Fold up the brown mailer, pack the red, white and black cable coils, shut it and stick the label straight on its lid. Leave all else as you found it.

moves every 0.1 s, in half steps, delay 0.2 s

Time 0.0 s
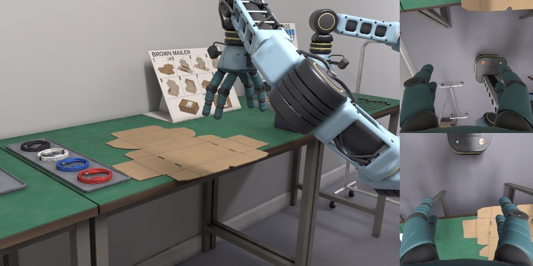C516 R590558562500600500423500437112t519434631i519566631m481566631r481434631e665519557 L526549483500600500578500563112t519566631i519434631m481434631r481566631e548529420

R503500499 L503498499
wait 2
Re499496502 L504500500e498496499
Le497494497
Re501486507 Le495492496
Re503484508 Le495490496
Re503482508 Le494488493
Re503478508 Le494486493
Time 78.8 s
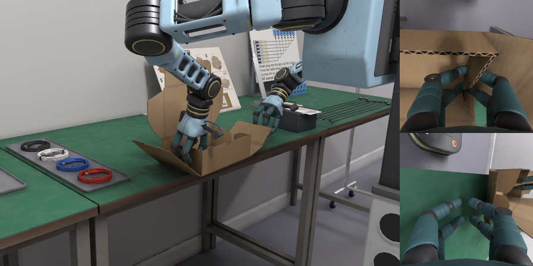C516 R558596610455572447454431445018t519482630i519515630m481516630r481484630e632514599 L499597538481597517436501423000t518508628i519495628m481492628r481505627e481507467

R482478475 L500506496500498500500
R480458474503500497500
R474440468506500496500t500497500i500503500m500504500r500497500
R468428458512500492500m500504501
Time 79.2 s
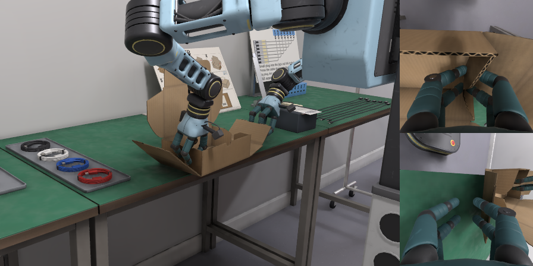C516 R555594606456572447453431444023t519480631i519520631m481519631r481481631e633512599 L499597538480596517436501423000t518508628i519495628m481492628r481505627e481507467

R460422451515500489500t500495500i500505500m500506501r500495500e504444512
R451426441517500485500m500506501
R445432434518500484500t500495500i500506500m500508500r500495500
R440444425521500481500t500497500i500504500m500508500r500496500
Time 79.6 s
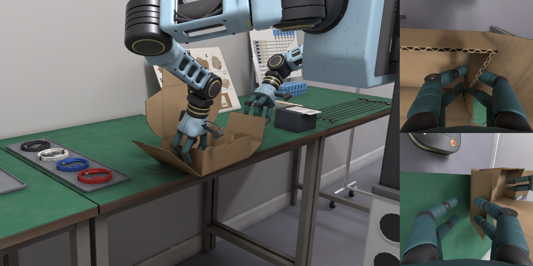C516 R549582599460579453450438440032t519476631i519523631m481523631r481476631e635504601 L498597538480596517437501423000t518508628i519495628m481492628r481505627e481507467

R437454422526500480500t500495500i500505500m500509499r500495500
R433470416526500478500t500497500i500504500m500508500r500496500e414452503
R432486418529500477500t500497500i500504500m500507500r500496500 Le500498504
R444510431530500476500
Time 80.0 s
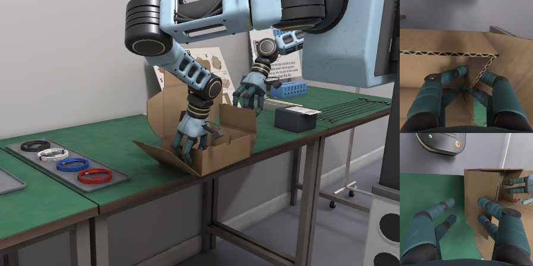C516 R538575586470589465443454432043t519470631i519529631m481532631r481471631e627496602 L499597538480596518437501423000t518508628i519495628m481492628r481505627e481507467

R463532454530500476500
R485540479530500476500m500502500
R499538497530500476500
R505524504523500481500m500499500
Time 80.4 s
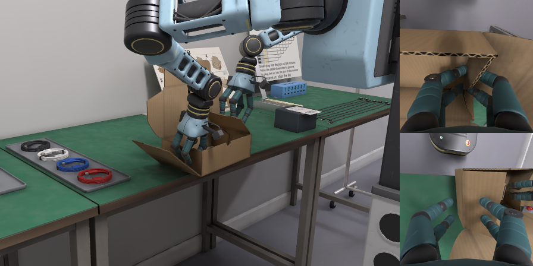C516 R533579579483597480438474426045t519469631i519531631m481536631r481469631e611491600 L499597538480596518437501423000t518508628i519495628m481492628r481505627e481506468

Rm500497500
Rm500496500
Rm500495500
Rm500494500
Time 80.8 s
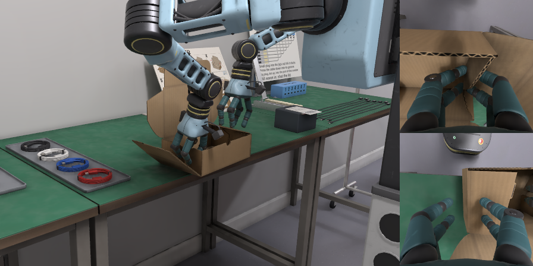C516 R533581580489599488437484424045t519469631i519531631m481536631r481469631e605490598 L499597538480596518437501423000t518508628i519495628m481492628r481505627e481506468

Rm500494501
R503510503504500495500t500501500i500498500m500498500r500502500
R508522512513500490500t500505500i500492499m500494500r500509499
R511528515514500488500t500501500i500499500m500498500r500501500
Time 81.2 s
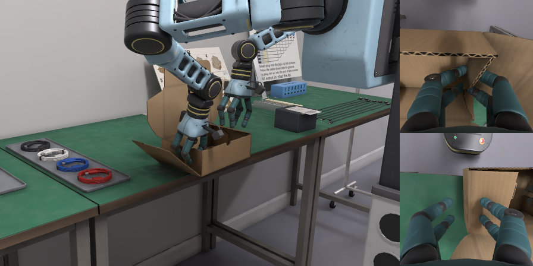C516 R533582580490599489436485424045t519470631i519531631m481532631r481470631e605490598 L499597538480596518437501423000t518508628i519495628m481492628r481505627e481506468

R510530513511500489500t500499500r500499500 Lr500474482
R504512506503500497500t500497500i500504501r500495500
R502488501497500503500m500501500
R493476491493500506500t500498500i500505501m500501500r500497500
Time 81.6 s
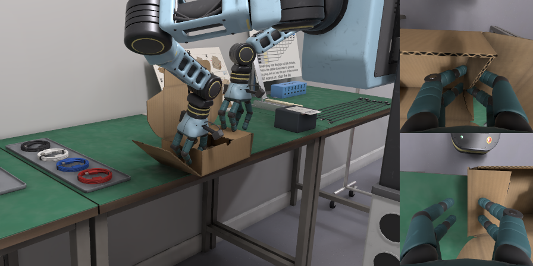C516 R535584582494600494436492423043t519470631i519529630m481531631r481471631e603491597 L499597538480596518437501423000t518508628i519495628m481492628r481505627e481506468

R478470474491500507500
R469486461491500507500
R468512458492500508500i500504500
R475538466493500506500i500502501e474522489
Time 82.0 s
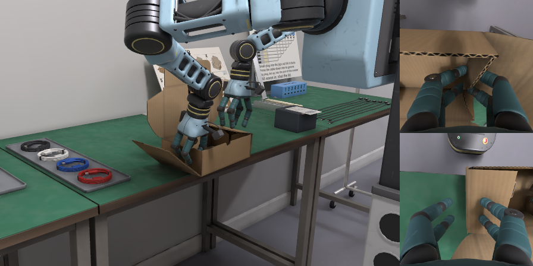C516 R532581579491599489437486424047t519468631i519532631m481532631r481469631e603490598 L499597538480596518437501423000t518508628i519495628m481492628r481505627e481506468

R484554480493500506500
R495560491t500502500i500496500m500497500r500504500
R499558497t500506499i500490498m500491499r500509499
R501550498505500498500t500510498i500484496m500485497r500515497
